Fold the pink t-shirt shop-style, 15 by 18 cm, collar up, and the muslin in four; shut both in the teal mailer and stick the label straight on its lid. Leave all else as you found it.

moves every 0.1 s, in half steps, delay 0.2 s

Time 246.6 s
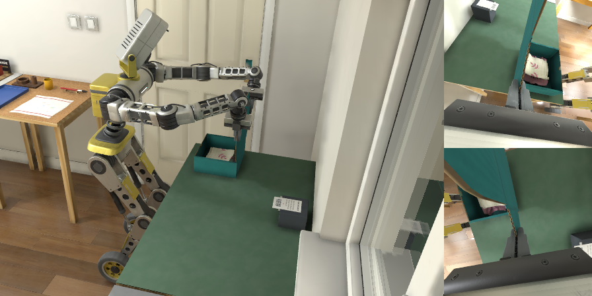C531 R526725649504598520597500477002e455687623 L544728725484571431403500522002e485700785

hold
hold
R498500500500504500500 L500500500500498500500
R496500501500508500500 L496500501500492500500
R494500503500514500500 L494500503500486500500e489502538
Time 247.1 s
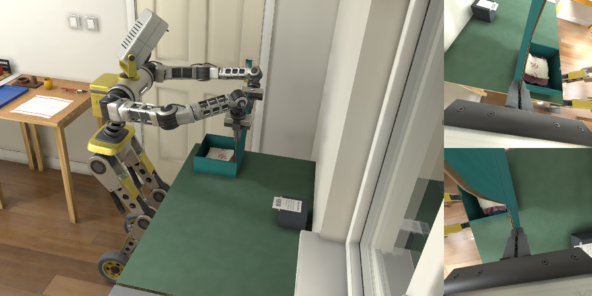C531 R526725649505598520597500477002e455687623 L544728725484571431403500522002e485700786

R492500503500518500500 L492500503500482500500
R490500503500522500500 L490500501500478500500
R488500504500524500500 L488500502500476500500
R489500506500526500500 L488500502500476500500
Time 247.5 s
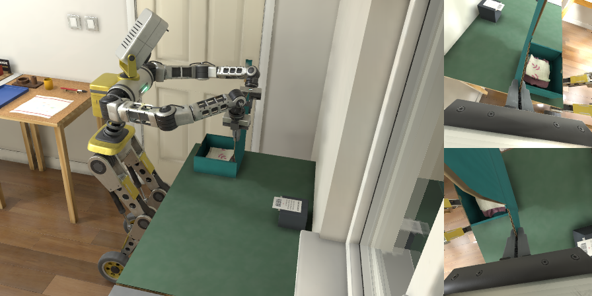C531 R525725649507598520595500468002e454687620 L543728725490571430401500514002e483701792

R489500506500526500500 L488500500500474502500
R491500505500526500500 L488498498500474502500
R491500507502526500500 L488498498500474500500
R491500507500526500500 L490500497500474500500
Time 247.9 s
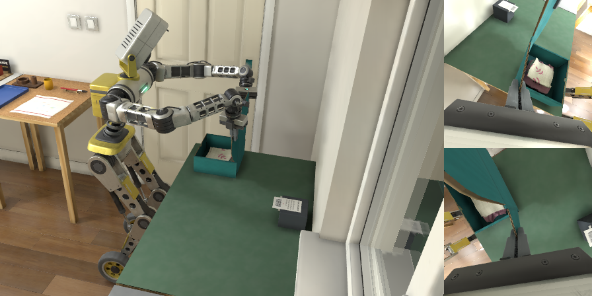C531 R523725650510598518588500452002e451688616 L540728726503571429400500495002e478703802

R491500509500526500500 L490500497500474500500
R491500509500526502500 L490500497500474500500
R491500509500526500500e493492493 L487500496500474502500
R491500509500526500500 L489498495500474502500e488486518
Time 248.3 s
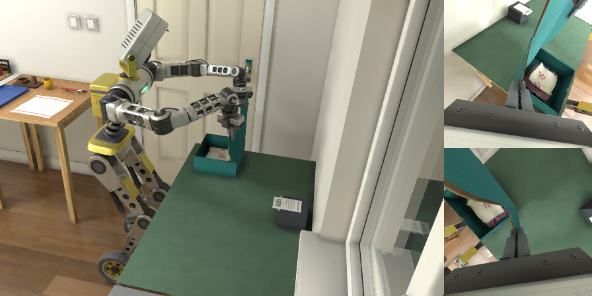C531 R521725651514598516577500436002e450688614 L538728725517571431403500476002e474703809

R493500509500526500500 L489498493500474500500
R493500511500526500500 L489500493500476500500
R493500511500526500500 L489500493500476500500
R493500511500526500500 L491500493500474502500
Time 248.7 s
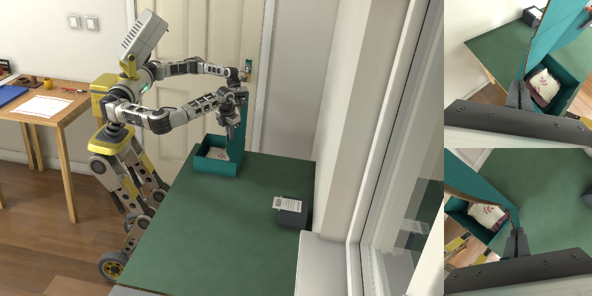C531 R519725653516598513563500422002e448687612 L536728725530571436409500458002e472701813

R495500511500524500500 L491500491500474502500
R496500513500524500500 L491500491500476500500
R496500513500526500500 L491500493500476500500
R496500513500526500500 L491498491500476502500
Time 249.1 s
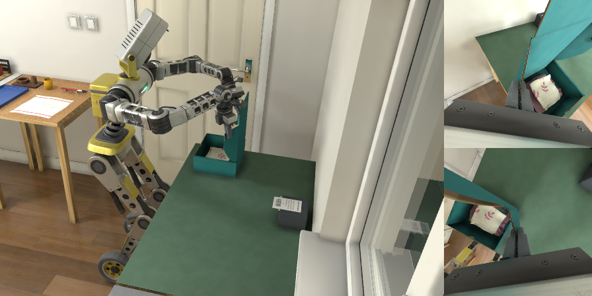C531 R518725655519598510547500412002e448686612 L534728723542571443419500441002e471699814

R498500512500524500500 L493498491500474502500
R498500512500524500500 L492500489500474500500
R498500514500526500500 L492500489500476500500
R498500514500526500500 L492500489500476500500
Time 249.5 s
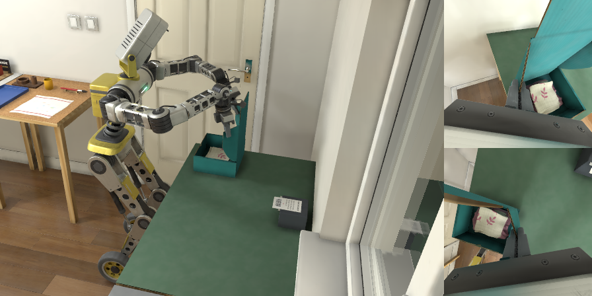C531 R517725658520598506529500404002e449686613 L532728722552571452432500427002e472699813

R498500514500524500500e505490509 L492500489500476500500e517492478
R500500512500524500500 L494500487500476502500
R500500514500524500500 L494500487500476502500
R502502514500524500500 L494500487500476502500
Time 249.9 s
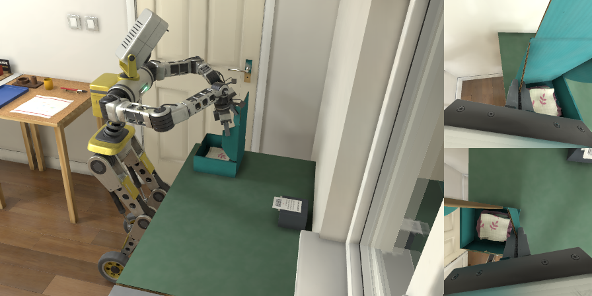C531 R516725660521598502510500400002e450685614 L530728720560570463447500415002e475698809

R502502514500524500500 L494500487500476500500
R502502514500524500500 L494500487500476500500
R502502514500524500500 L496500486500476500500
R504502514500524500500 L498500486500476502500
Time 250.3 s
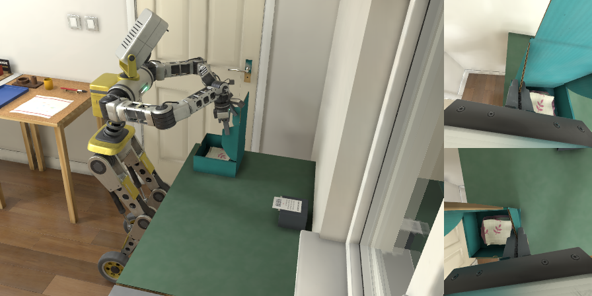C531 R516725663521598498491500400002e451684617 L529728718566571475464500407002e479698802

R504500514500524500500 L498500486500476502500
R504502512500522500500 L498500486500478502500
R504502512500518500500 L498500488500482500500
R503502510500512500500 L499500490500488500500
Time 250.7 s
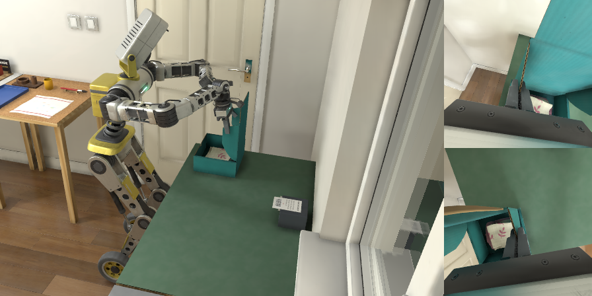C531 R517725665520598494472500404002e453683620 L528728715570571488483500401002e483697793

R503500508500508500500 L499500492500492502500
R501500506500504500500 L499500494500496502500
hold
hold
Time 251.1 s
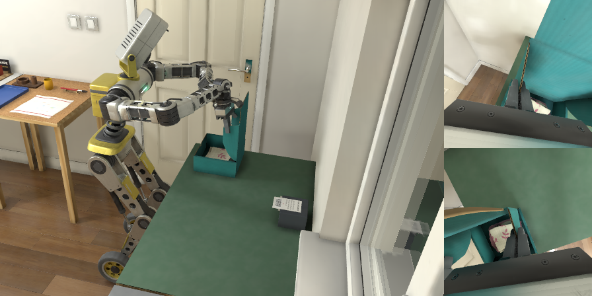C531 R517725666519598492461500408002e455683623 L528728714571571496495500400002e485697788

hold
R499502504500498498500 L496500499500502498500
R495504505499498494500 L492502499497502496500e499494504
R489506506499498490500e490496483 L488504500497502492500e499500508
R484508504498496488500 L486506500498502488500e497506510
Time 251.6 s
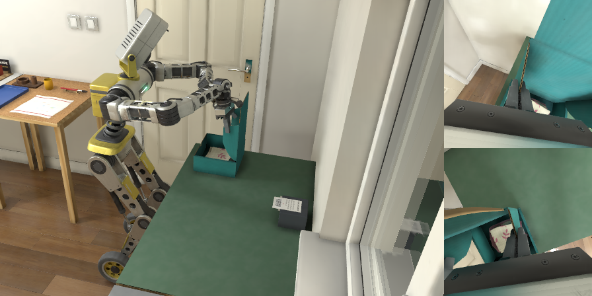C531 R517725667520598491460500408002e455683622 L528728714571570497496500400002e485697787

R483510506496496484500 L484508500498502486500
R481510507496498484500 L482510502496504484500
R481512507496498482500 L480510503496504484500
R479512507496496482500 L480510503498502482500
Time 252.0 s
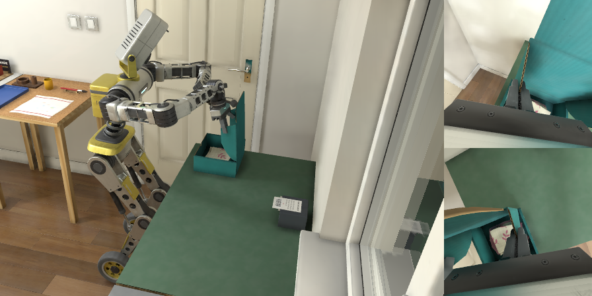C531 R514726667529595490461502408002e452683618 L525729715577563496496498400002e484698789

R479514507496498482500 L480512501498502482500
R479516507496498482500e490500485 L482512500498502482500
R481516507496496482500 L482514502498502482500
R481516507496496482500 L482514502498502482500
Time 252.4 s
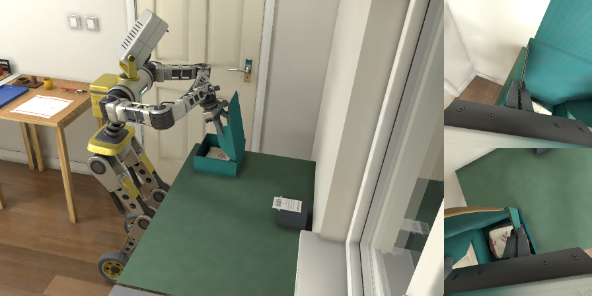C531 R510728668541590487461504408002e449684614 L521732715585553493494496400002e483702791

R481518507496498482500 L484516502498502482500
R483518506496498482500 L484514500498502482500
R483518506496498482500 L484514500498502482500
R483518506496496482500 L484516500498504482500
